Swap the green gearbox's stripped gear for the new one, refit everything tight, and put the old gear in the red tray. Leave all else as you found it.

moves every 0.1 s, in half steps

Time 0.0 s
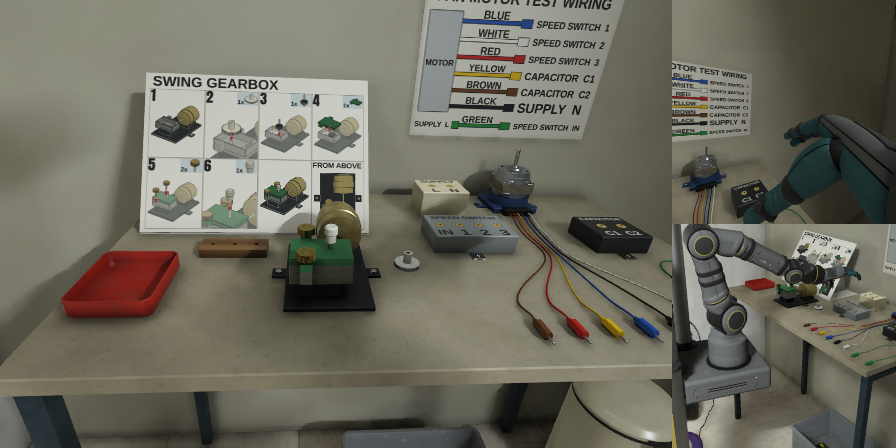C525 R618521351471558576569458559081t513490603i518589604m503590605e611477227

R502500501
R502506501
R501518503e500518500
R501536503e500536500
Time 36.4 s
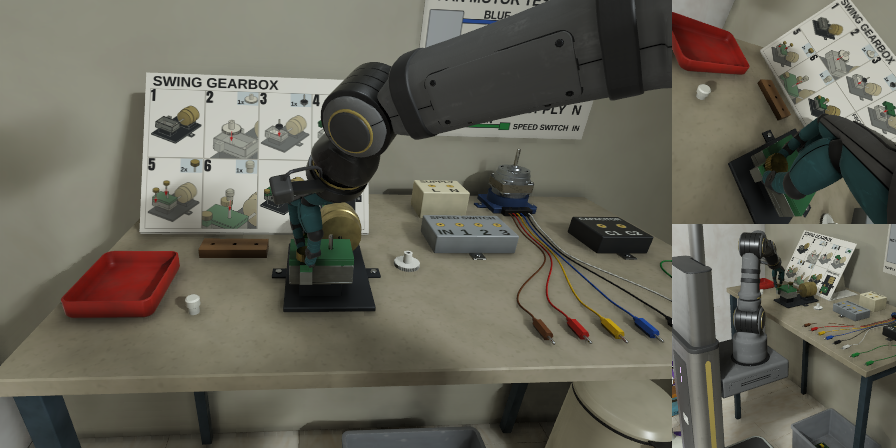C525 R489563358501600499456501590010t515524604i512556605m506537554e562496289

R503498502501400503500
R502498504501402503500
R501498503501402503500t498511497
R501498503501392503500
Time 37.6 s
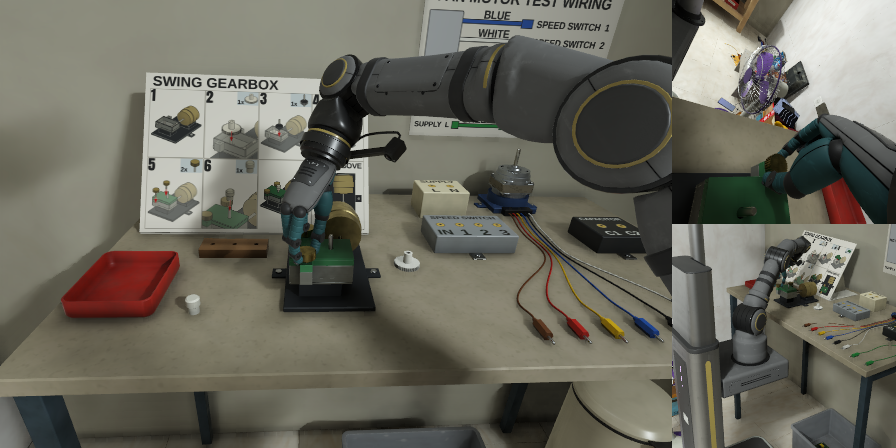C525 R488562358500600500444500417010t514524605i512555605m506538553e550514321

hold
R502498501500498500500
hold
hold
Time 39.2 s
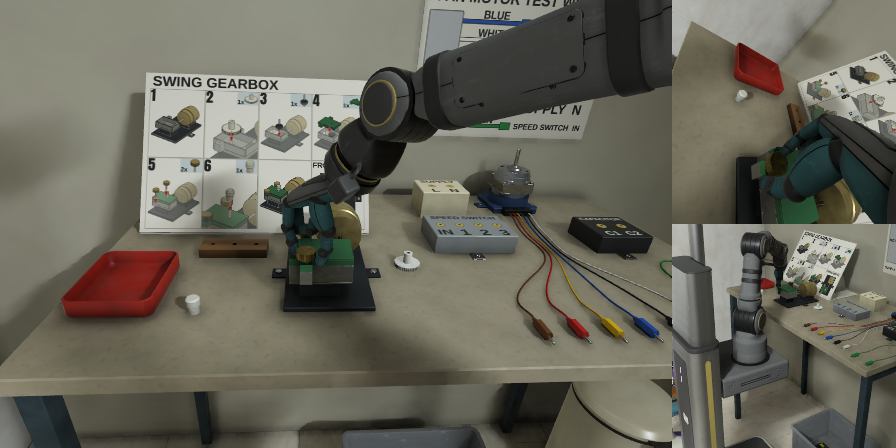C525 R489563358501600499421502561017t513519605i512560605m506537558e564496291

R500496500502596501500m500499504
R499498502503598499500
R499498504503612499500m500500502
R499498504504624498500
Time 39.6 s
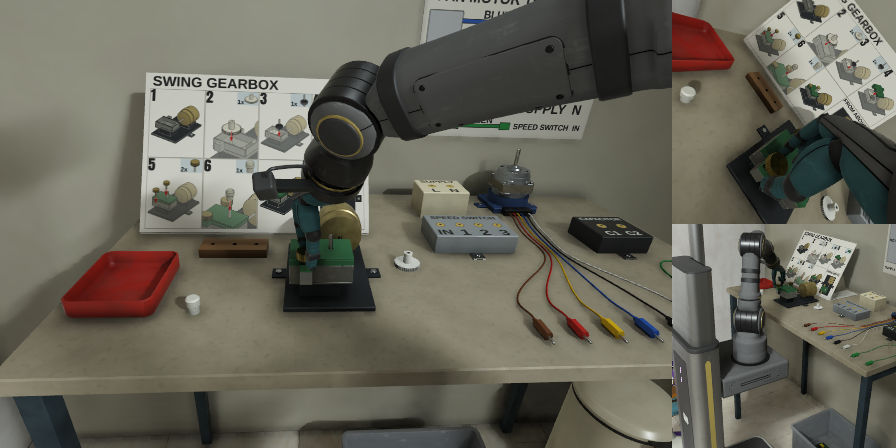C525 R489563358500600498479502598017t513519605i512560605m505536562e561496290

R502496504504634498500
R502496504504636498500e402542532
R502498501501638498500
R501500498501630498500
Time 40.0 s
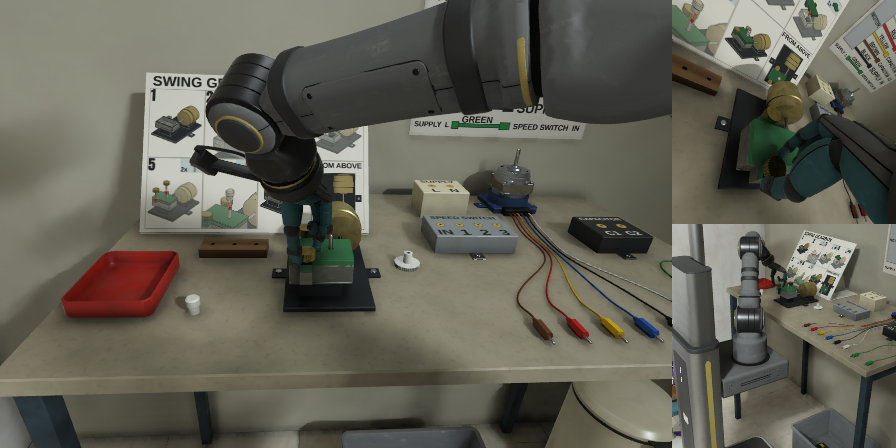C525 R489562358499600499558501581018t513518605i513560605m505536562e546502295

R501500498502590497500
hold
R503500499499514497500
hold
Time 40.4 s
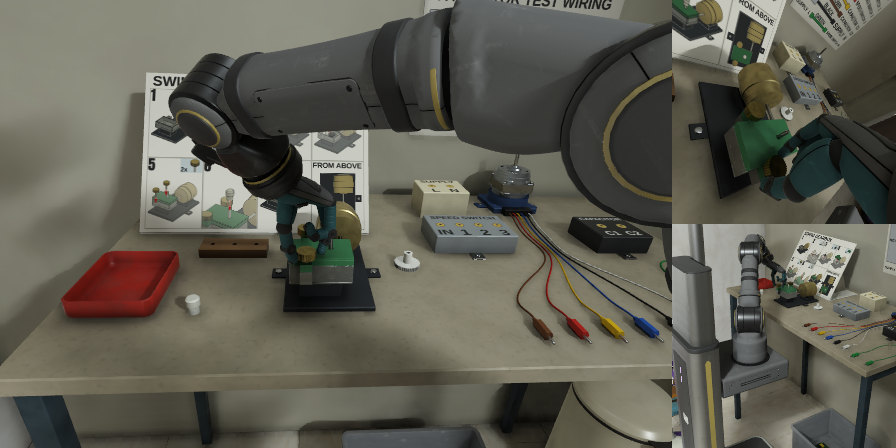C525 R489562358500600500580500561018t513518605i513560605m505536562e537509299

hold
Rt500504500i500497500
Rt500506500i500495500
Ri500494500
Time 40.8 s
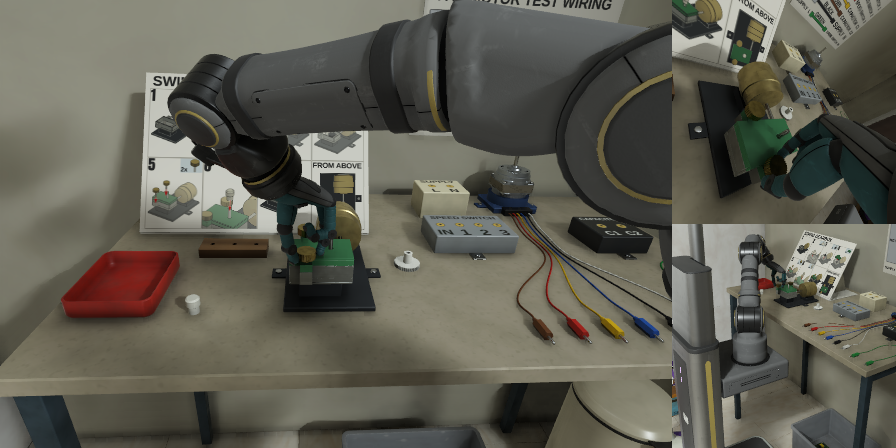C525 R489562358500600500580500560014t513521605i513557605m505536562e537509300

R502498501t499500500i500494500
Ri501494500
Rt500504499i501497499
Rt501511498i501493498m500500499
Rt501516496i501489496m500500497
R502498501500492500500t501517496i501487496
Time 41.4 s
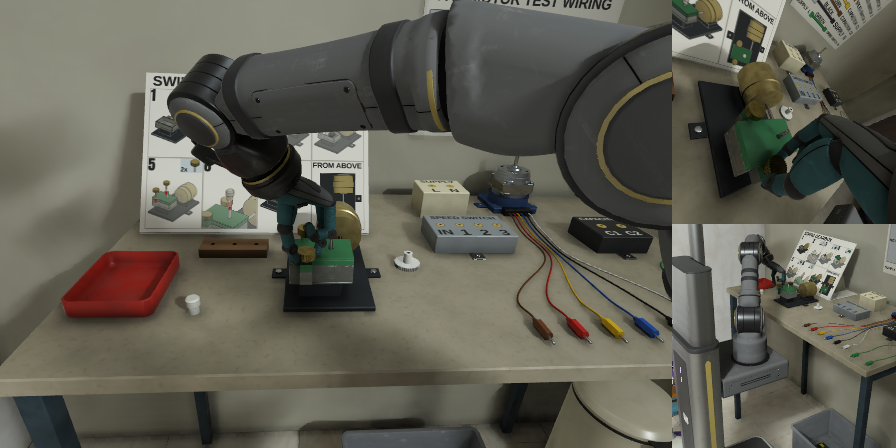C525 R489562358500600500580500560011t513522605i513554605m505537561e537509300

R502498501500452500500i502487496m500500497
R503498502499404502500m500500497
R503498502499372502500
R502498501502360501500m500500497
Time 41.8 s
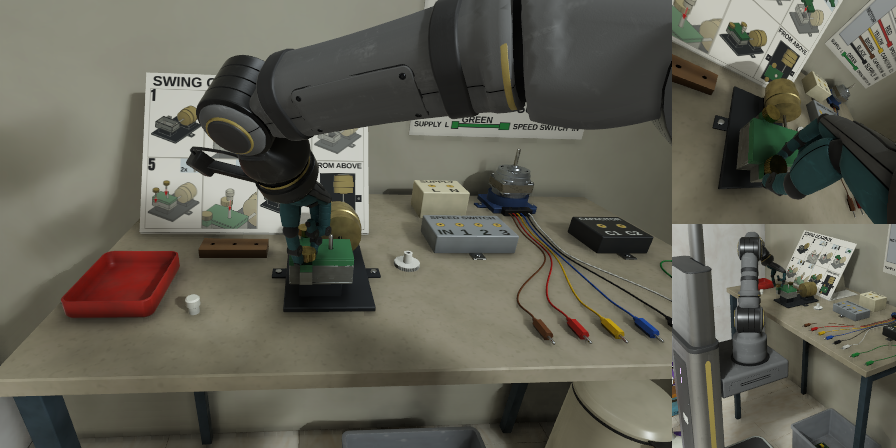C525 R489562358500600499544501590010t513522605i513554605m505537558e547502295

R502498501502358501500
R503498499500360500500
R503498499499372502500i502487496m500500498
R503498499501388503500
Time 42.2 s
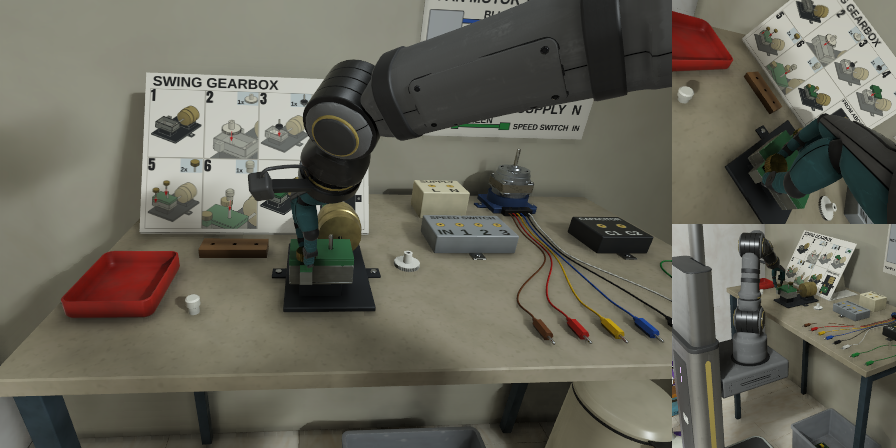C525 R489562358501600499471501596010t514523605i513555606m505537556e562496289

R503498502501398503500
R503498502501402503500t500513496i503485495m500501498
R502498504501402503500
R501498503501398503500
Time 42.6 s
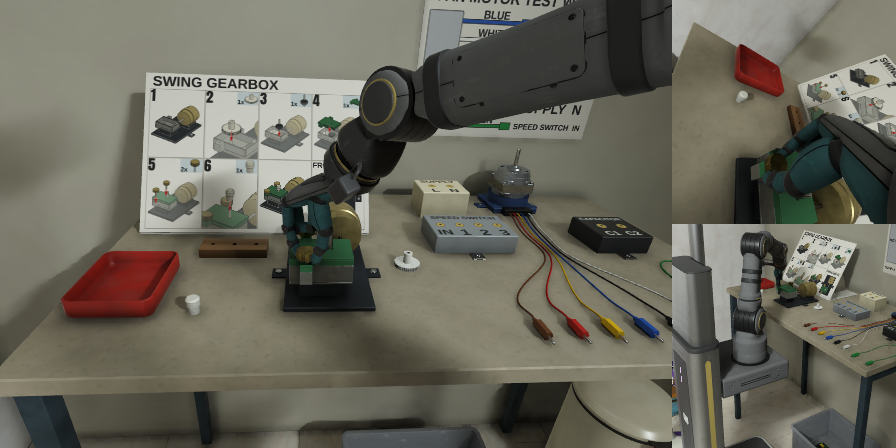C525 R489562358501600500415501553010t514525605i513556606m505538553e564496291

R501498503499384502500
R500498500499368502500
R502498501498358503500
R502498501498356503500
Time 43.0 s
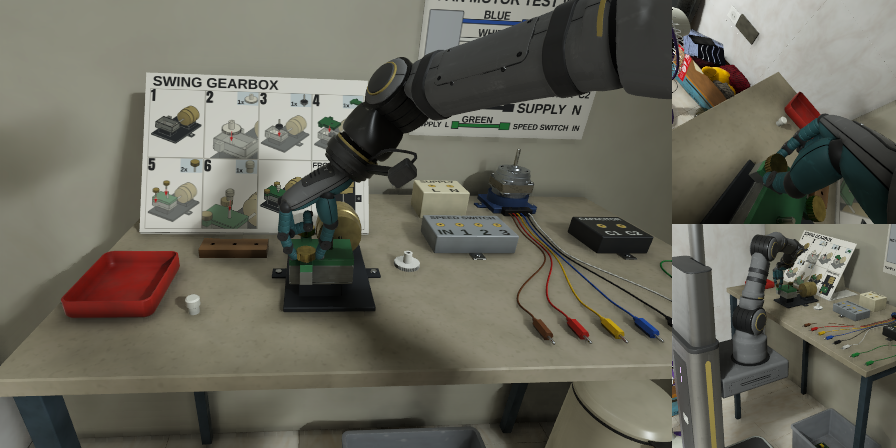C525 R489562358501600501400502491010t513524605i513555605m505538553e560500304

R502498501496358502500
R503498499497372501500
R504498501497416501500
hold
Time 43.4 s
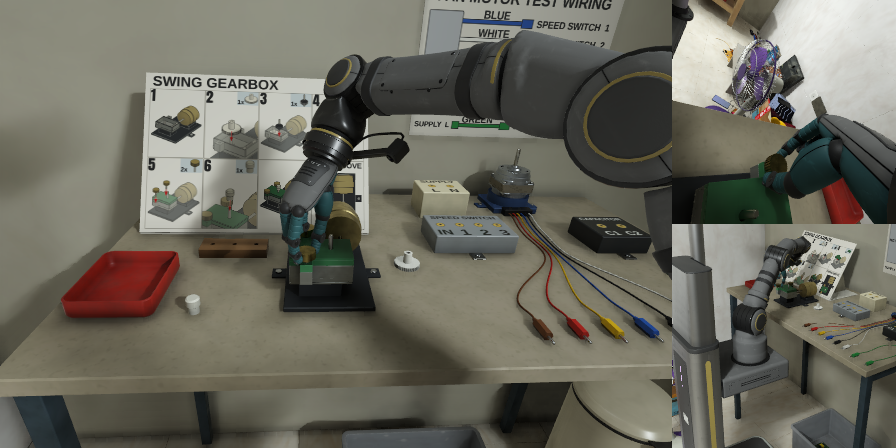C525 R488562358500600500443500418010t513524605i514555605m505538553e551514321

R504498501500490500500
hold
hold
R502498501500518500500t501509498i501490498
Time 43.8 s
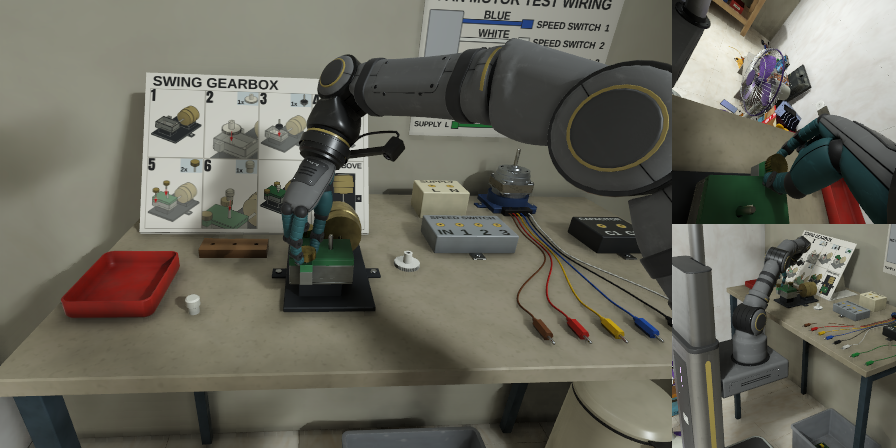C525 R488562358500600500447500415010t513524605i514555605m505538553e550515322

R502498501500538500500t500502500i500498500
R502498501500576500500t500499500i500501500
R502498501500606500500t500499500i500501500
R503498499500628500500t501498500i500502500
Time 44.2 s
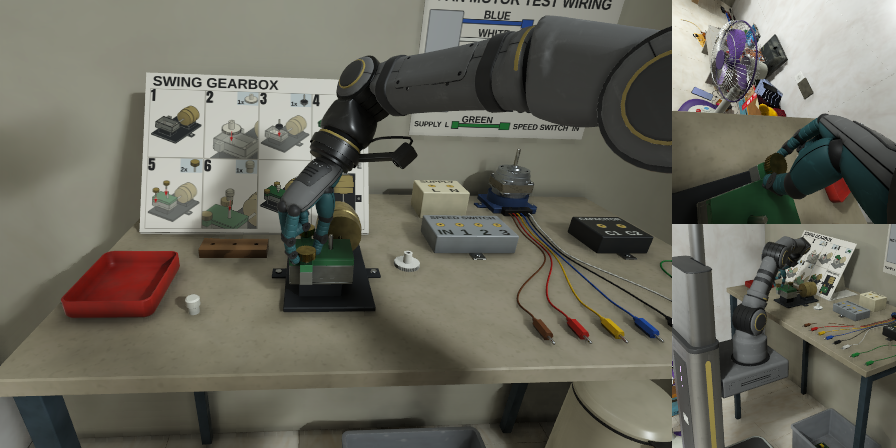C525 R488562358500600500419500441013t512522605i513557606m505538553e556507315

R504498501500634500500t501498500i500502500
R504498501500636500500t501497500i500503500
R503498502500634500500m500499502
R502498501502624501500m500499504
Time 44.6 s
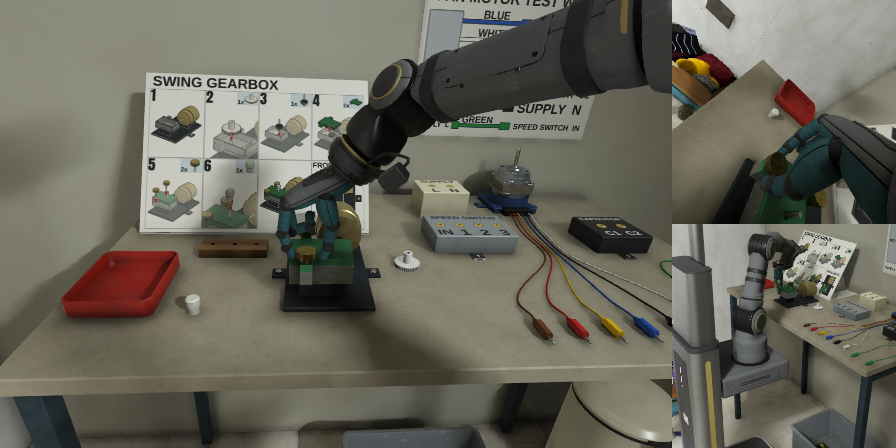C525 R489562358501600500400501510016t513520605i513559606m505538553e562497297

R500498500502612501500m500500505
R500496500502602501500m500500505
R498496499502598501500i499500500m500500505
R499496502502596501500m500500504
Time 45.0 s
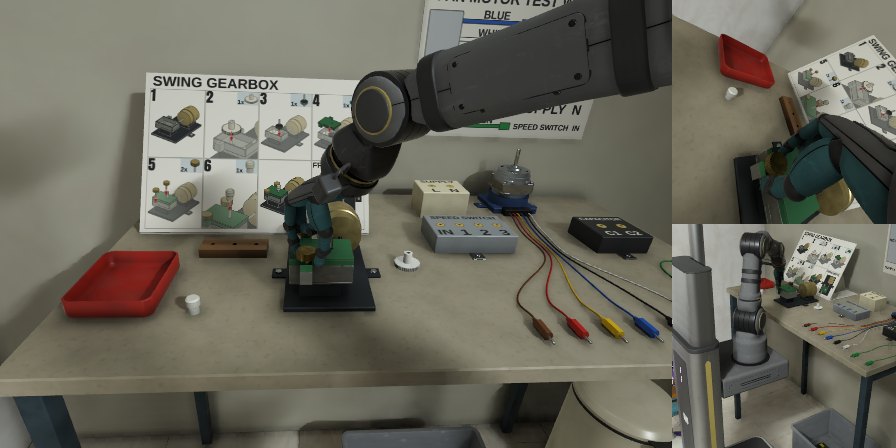C525 R489562358501600498435502576017t513519605i513560606m505537559e564495289

R501498503503602499500m500500503
R501498503503616499500
R501496503504628501500
R501496503504636498500e409534529
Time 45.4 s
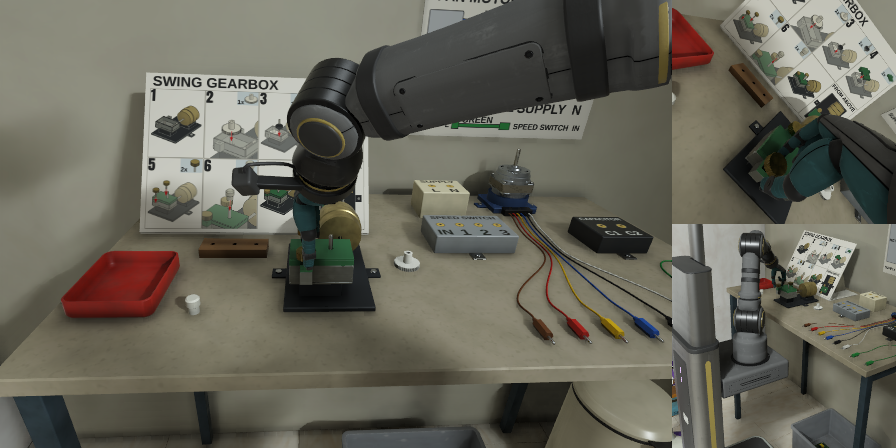C525 R489562358500600498487502599017t513519605i513560606m505537562e557497291

R501498503504638498500
R500500500502638497500
R501500498501616498500
R501500498501572498500
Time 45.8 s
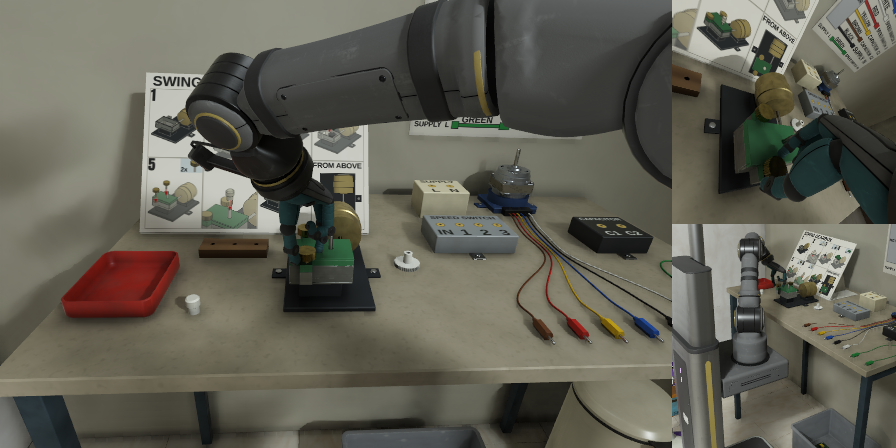C525 R489562358499600500571501571018t513519605i513560606m505537562e540506298

hold
hold
hold
hold
Rt500507500i500493500
